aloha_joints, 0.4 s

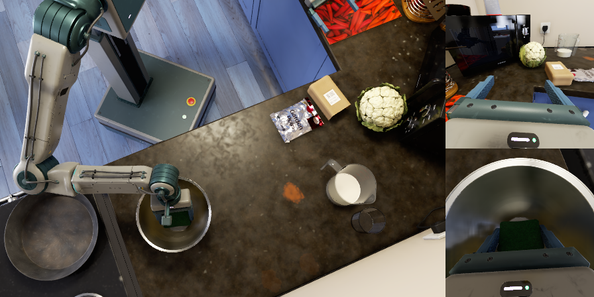R joints -6 55 115 31 -94 -102, 451 -543 49, 21 -37 -91, -87 -50 0, 83. L joints 13 18 97 64 -42 128, 699 255 118, 84 -51 -19, -54 -83 -15, 110. Torso joints 833. Camera 612 -563 1243, -9 22 -97, 93 38 0
[0.224, 0.319, 1.692, 1.123, -0.725, 2.229, 1.00, -0.110, 0.968, 2.011, 0.541, -1.634, -1.773, 0.75, 0.833]

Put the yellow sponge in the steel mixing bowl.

[0.224, 0.318, 1.692, 1.123, -0.725, 2.229, 1.00, -0.111, 0.952, 1.992, 0.544, -1.622, -1.786, 0.96, 0.833]
